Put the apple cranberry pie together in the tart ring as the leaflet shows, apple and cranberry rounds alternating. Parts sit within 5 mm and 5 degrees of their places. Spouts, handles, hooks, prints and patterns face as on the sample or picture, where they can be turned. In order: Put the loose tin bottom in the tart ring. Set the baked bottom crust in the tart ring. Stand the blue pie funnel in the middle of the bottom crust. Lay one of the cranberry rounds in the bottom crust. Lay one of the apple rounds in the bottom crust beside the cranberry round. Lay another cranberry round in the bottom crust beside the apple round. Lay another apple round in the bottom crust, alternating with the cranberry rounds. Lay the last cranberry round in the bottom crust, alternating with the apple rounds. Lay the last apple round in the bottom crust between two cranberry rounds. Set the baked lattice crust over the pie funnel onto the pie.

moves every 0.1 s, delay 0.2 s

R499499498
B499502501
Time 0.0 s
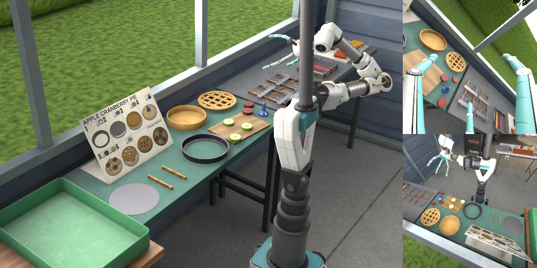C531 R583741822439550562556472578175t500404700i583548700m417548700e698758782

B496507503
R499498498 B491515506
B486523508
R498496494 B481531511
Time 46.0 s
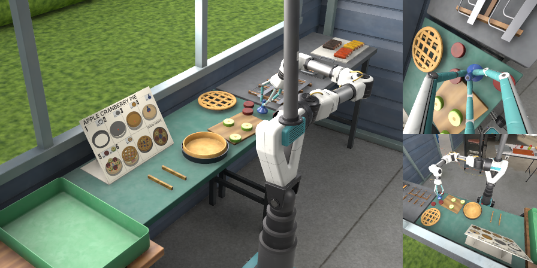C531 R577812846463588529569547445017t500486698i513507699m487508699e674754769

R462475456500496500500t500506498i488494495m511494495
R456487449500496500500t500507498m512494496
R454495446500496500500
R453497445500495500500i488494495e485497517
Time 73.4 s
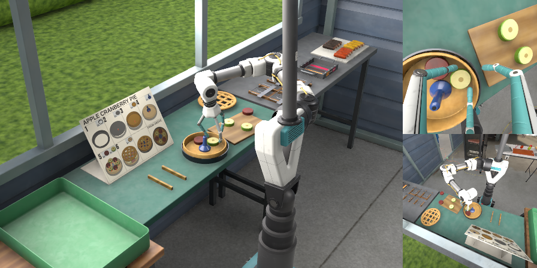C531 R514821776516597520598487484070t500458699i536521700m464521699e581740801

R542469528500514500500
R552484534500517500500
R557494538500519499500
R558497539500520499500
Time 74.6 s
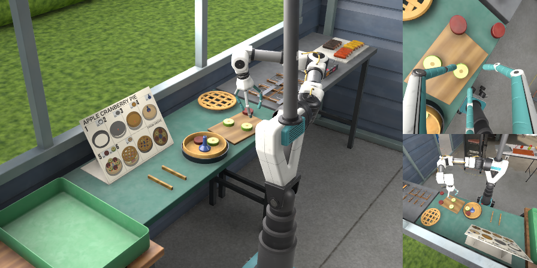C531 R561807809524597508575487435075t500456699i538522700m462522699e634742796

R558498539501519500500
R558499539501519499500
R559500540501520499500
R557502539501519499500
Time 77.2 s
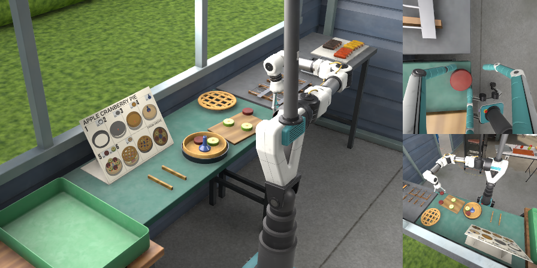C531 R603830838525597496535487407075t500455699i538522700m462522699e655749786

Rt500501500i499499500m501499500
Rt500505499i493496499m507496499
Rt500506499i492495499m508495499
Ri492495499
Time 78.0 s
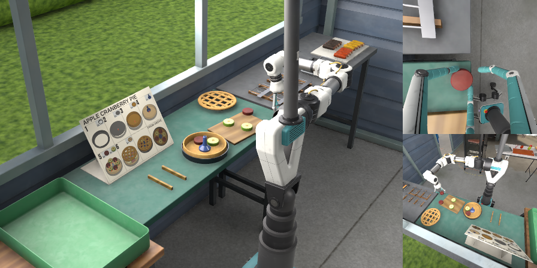C531 R603830838525597496535487407056t500463699i526515698m470520699e655749786

hold
hold
R500491499
R500483499
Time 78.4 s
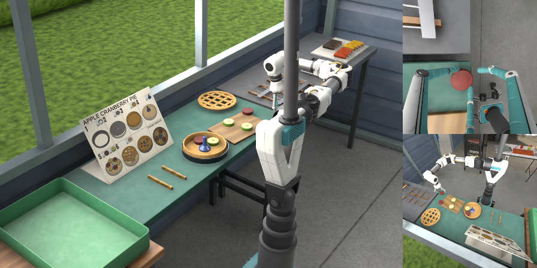C531 R603830838525597496535487407054t500463699i524514698m470519699e655749786

R500466498
R499453497
R494443492
R486443484
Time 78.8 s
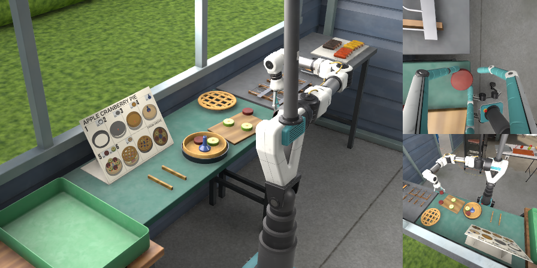C531 R603824838525597496535487407054t500463699i524514698m470519699e655749785

R473456471500500499500
R462473460t500506499m505492499
R455488453
R452495450
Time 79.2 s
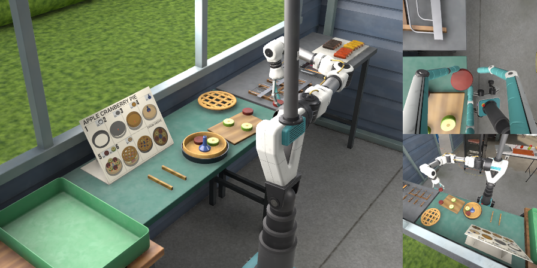C531 R598807833525597496535488407054t500464699i524514698m470519699e653747787

R452498449
R451499449
R451499449e471494516
R451499449
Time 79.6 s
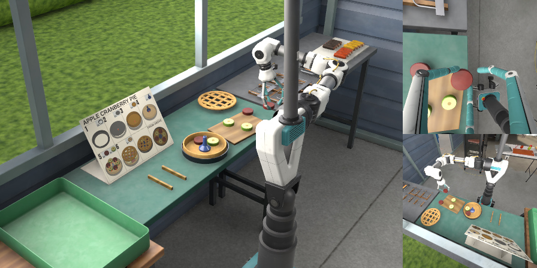C531 R582805817526597497535488407054t500464699i524514698m469519700e646747791

R452499449
R452499449
R452499449
R451499449
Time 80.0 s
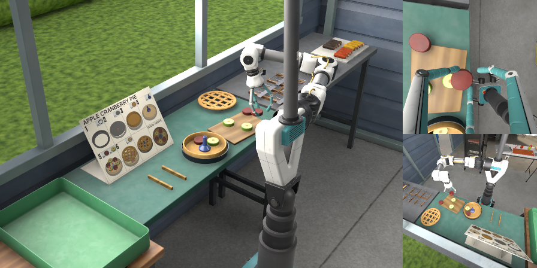C531 R566806800526597497535487407054t500464699i524514698m469519700e633745797

R451499449e448494512
R451499449
R452499449
R452500449
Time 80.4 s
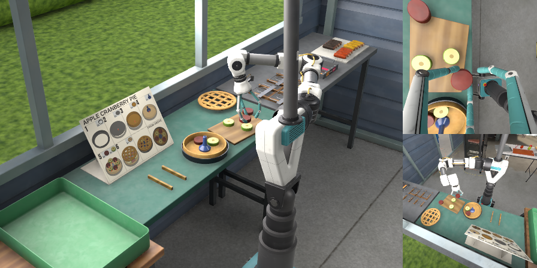C531 R550806784526596497535487407054t500464699i524514698m469519700e615743801

R452500450500500500500
R453501450e438491498
R457510455e444488495
R464520462e456494495
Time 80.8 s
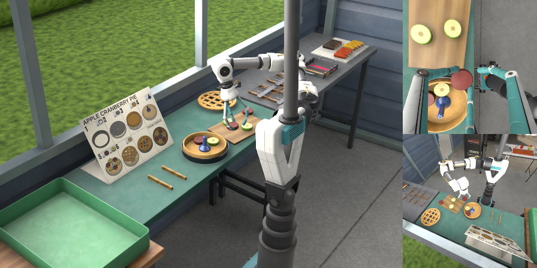C531 R534806767526596497535487407054t500464699i524514698m469519700e594742802

R476524474
R488522485
R496515494
hold
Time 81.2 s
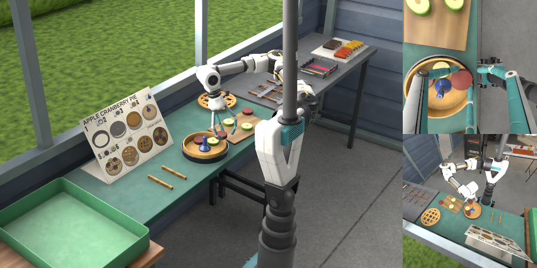C531 R522812756527596497535487407054t500464699i524514698m469519700e580741800

R500502499500500501500
hold
hold
R499505499
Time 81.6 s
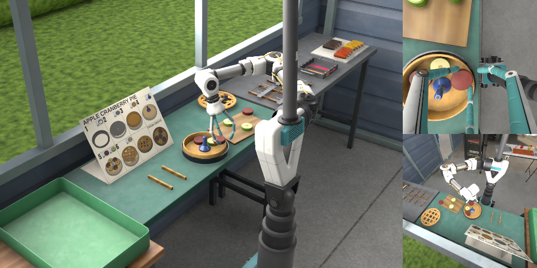C531 R522815755526596497535487407054t500464699i524514698m469519700e580742801

R498513499
R498523499
R498529499500500501500
R499527499
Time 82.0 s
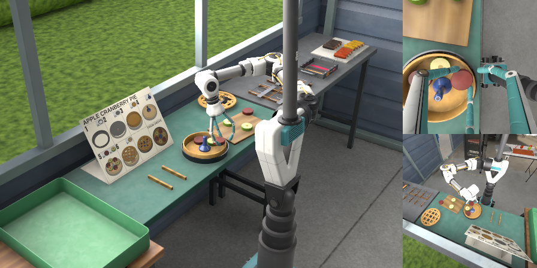C531 R521819755526597496535487407054t500464699i524514698m469519700e580744801

R500520499
R500511499
Rt500504500m504494499
Rt500501500m501498500
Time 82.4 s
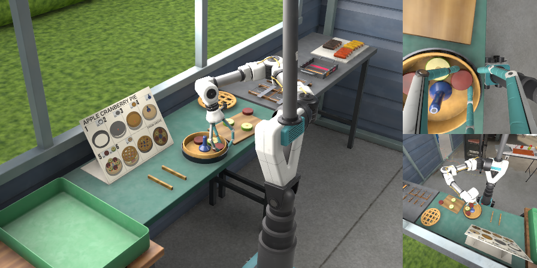C531 R521827755525597496535487407054t500464699i524514698m469519700e580747801

Rt500499500m499500500
Rt500499500i501501500m499501500
Rt500498500i502501500m498501500
Rt500498500i503502500m498501500
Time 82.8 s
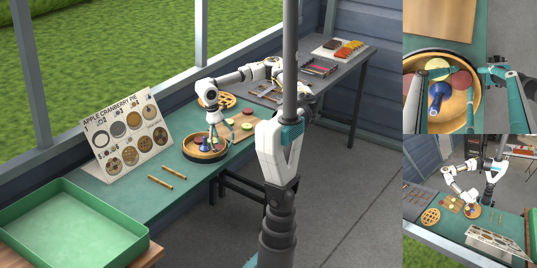C531 R521827755525597496535487407057t500462700i525514698m467520700e580747801

Rt500495500i507504500m496502500
Ri509505501
Rt500499500i508505501m498500500
hold
Rt500501500i502501500
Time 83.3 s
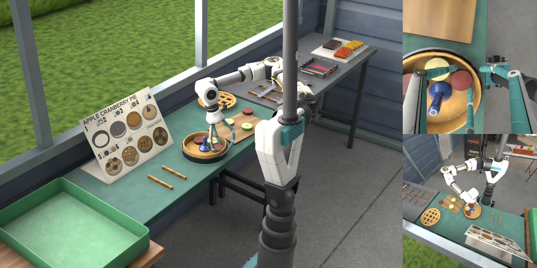C531 R521827755525597496535487407069t500457700i533519699m464522700e580747801

hold
hold
R500492499
R500484499
R500468499
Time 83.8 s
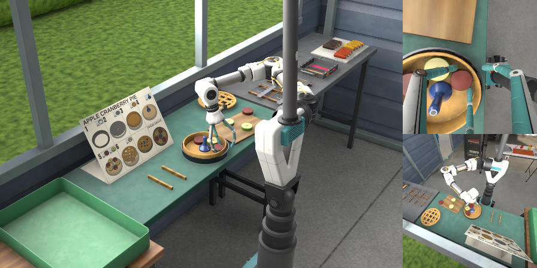C531 R521827755525597496535487407071t500458700i536521699m464521700e580747801

R502455500500502500500t500497500i503502500m498501500
R508450508500507499500e518476502
R515453517500513499500i502501500e528481503
R522467526500518499500e539487504
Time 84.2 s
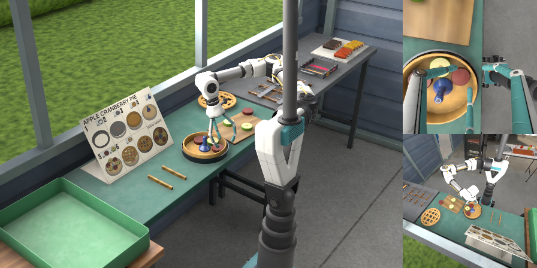C531 R522815756525597496533487407074t500456700i538522699m462522700e582742801

R526481531500521500500
R527492533500523500500
R528497533500524500500
R528498533501524499500
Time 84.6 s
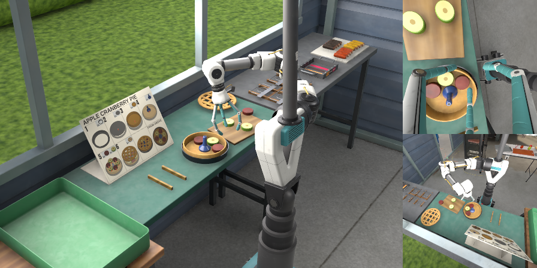C531 R529807766523597490512487402076t500456700i538522699m462522700e596739802

R528499533501523499500
R528499533501523499500
R528499533500523500500
R528498534500523500500
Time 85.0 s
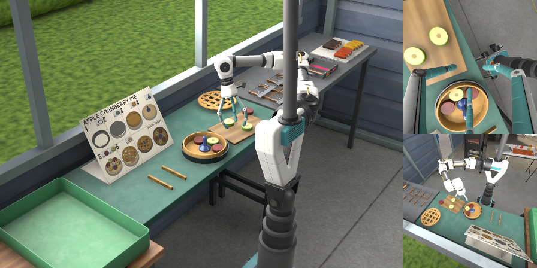C531 R538806777520597484485487402076t500456700i538522699m462522700e611741802

R528498533500523500500
R528499533501523500500
R527501533501523500500
R526509531501522500500
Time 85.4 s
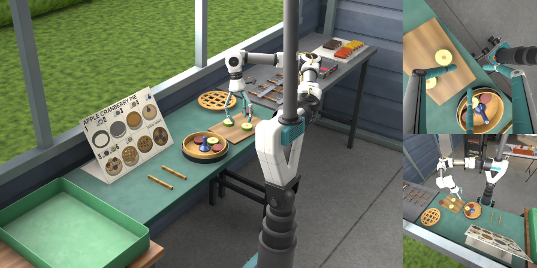C531 R547806788515597479459487410076t500456700i538522699m462522700e624743800

R524516528500520499500
R517521519500514499500
R510520511500508500500
R504513503
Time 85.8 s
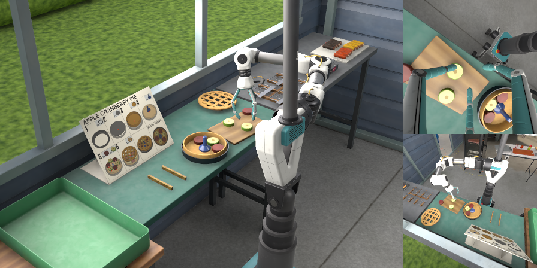C531 R554811798511597476440487421076t500456700i538522699m462522700e634746797

R501506500501501500500
hold
hold
hold
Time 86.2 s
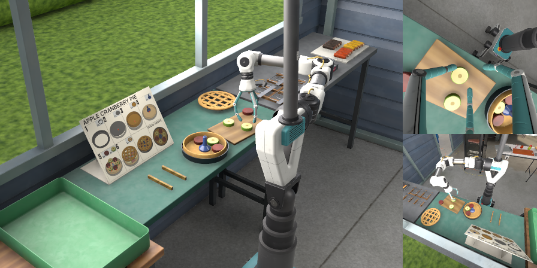C531 R555814799510597476437488423076t500456700i538522699m462522700e635747796

hold
R500505498
R500513498
R500524498e503502499
R501530499
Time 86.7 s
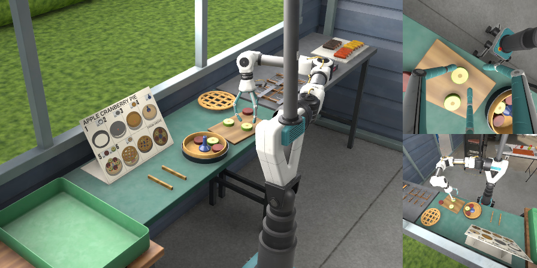C531 R555815799510597477437488423076t500456700i538522699m462522700e635747796

R500527499500500501500
R500520499
R500511498
hold
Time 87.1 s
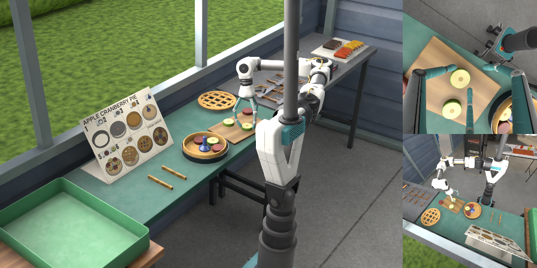C531 R555825799510597476438487423076t500456700i538522699m462522700e635748796

hold
Rt500503500i498499500m503499500
Rt500508500i493496500m507496500
Rt500501500i499499500m501499500
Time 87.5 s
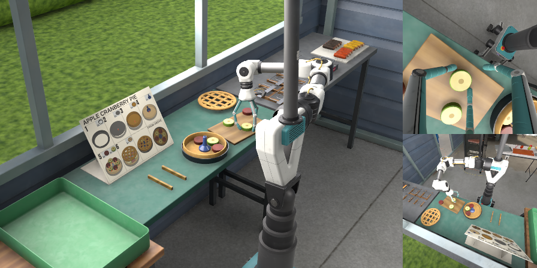C531 R555827799509597476437487423075t500456700i538522699m462522700e635748796

Rt500505499i493496499m507496499
Rt500502500i498499500m502499500
Rt500505500i496498500m504498500
Rt500499500i496498500m499500500
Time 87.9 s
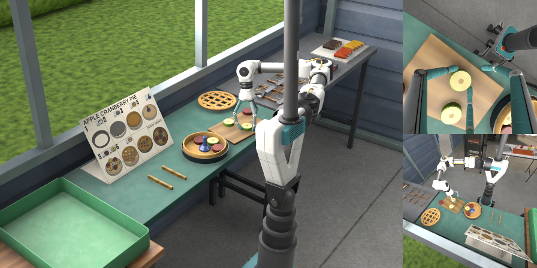C531 R555827799509597476437487423064t500461699i533519699m467519699e635748796

Rt500503500i495497500m506496499
Rt500505499i494497499m508494498
Rt500507499i495497499
Rt500507499i496498499m507494499
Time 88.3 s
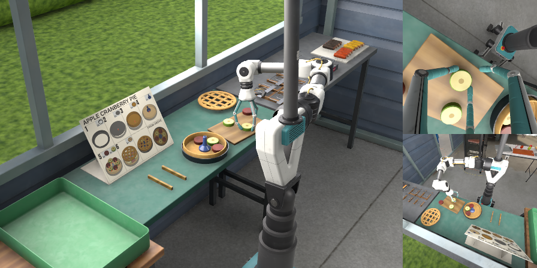C531 R555827799509597476437487423058t500462699i528516699m469519699e635748796

Rt500507499m506493499
Rm506492499
hold
hold
R500491499
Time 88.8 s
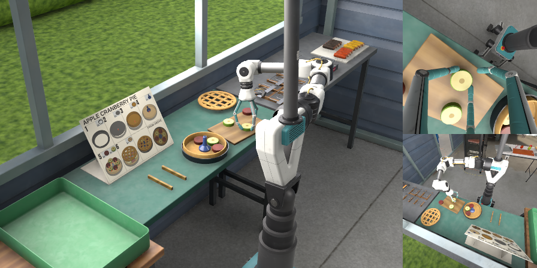C531 R555827799509597476437487423053t500463699i523514698m471520699e635748796

R500482499
R499464498
R498451495m505491498
R489447485
R479452472
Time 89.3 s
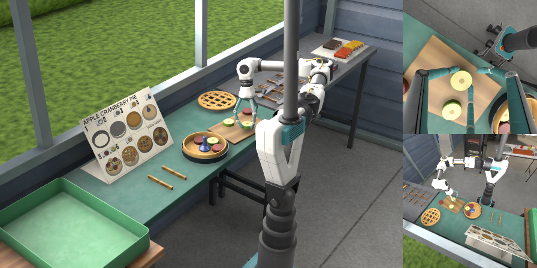C531 R555820799509597476437487423053t500463699i523514698m471520699e635747796

R468468458e474490509
R460483449e465491511
R457494444e459493511
R456497442e456493510
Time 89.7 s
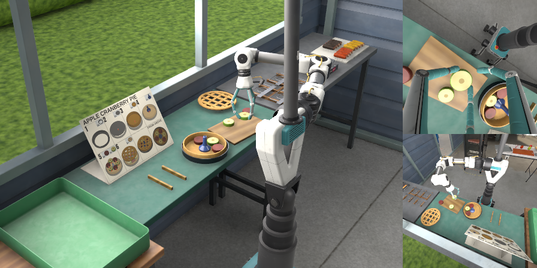C531 R548806790509597477438487423053t500463699i523514698m470519699e628743799

R456498442
R456499441499501500500
R456499442
R455499442
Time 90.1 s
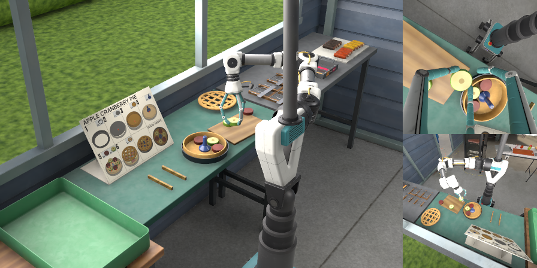C531 R533805771510597477438488423053t500463699i523514698m470519699e611741802

R456499442e442494499
R457501442
R460510447
R466519455
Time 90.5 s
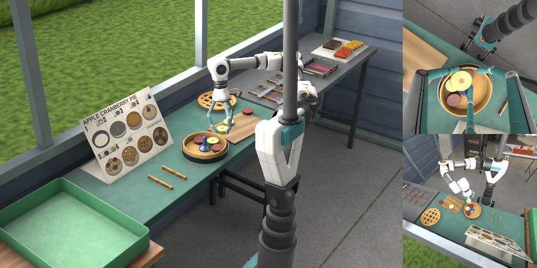C531 R519805752510597476437488423053t500463699i523514698m470519699e591739802

R478525469
R488523483
R496515493
hold
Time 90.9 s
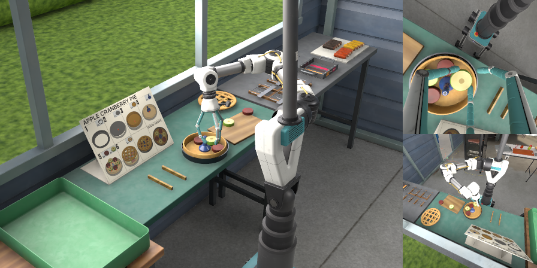C531 R508812739510597476437488423053t500463699i523514698m470519699e577741800

hold
R500500498
Rm505491499
hold
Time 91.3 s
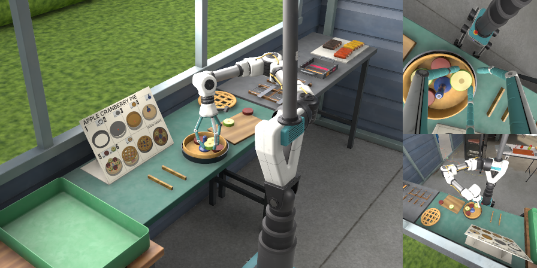C531 R508815738510597476437487424053t500463699i523514698m470519699e577742800

hold
R501505499
R502513499501499500500
R502524499
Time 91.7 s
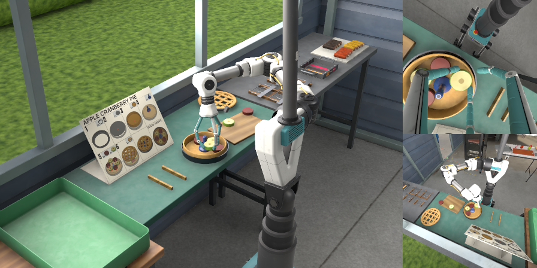C531 R507815738510597476437487424054t500463699i523514698m469518700e577742800

R501530499
R501528498
R500521498500500501500
R500512498
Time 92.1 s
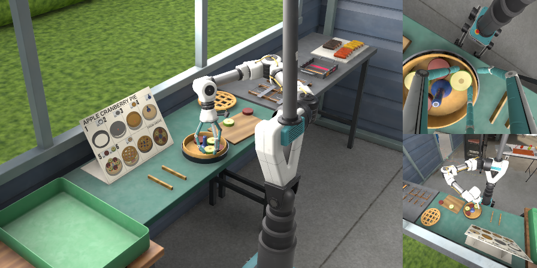C531 R508824738510597476438488423054t500463699i523514698m469518700e577746800

R500505499t500505499m505494499
Rt500502500m502498500
Rt500499500i501500500m499500500
Rt500498500i501501500m499500500
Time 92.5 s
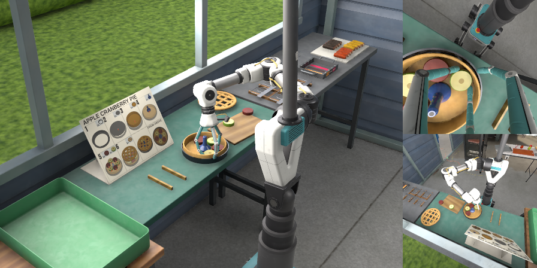C531 R508827738509597476438487423054t500463699i523514698m469519700e577748800

Rt500498500i502501500m498500500
Rt500498500i503502500m498501500
Rt500495500i507504500m495502500
Ri510506501m496502500
Rt500498500m498501500
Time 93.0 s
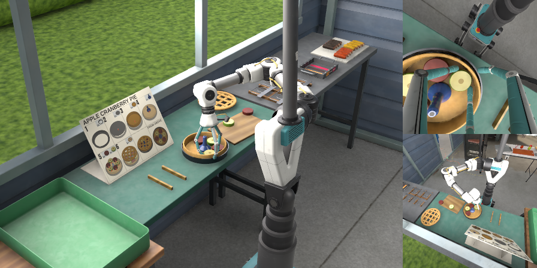C531 R508827738509597476438487423060t500460699i526515698m466520700e577748800

Rt500501500i505503501
hold
Ri501500500
Ri501500500
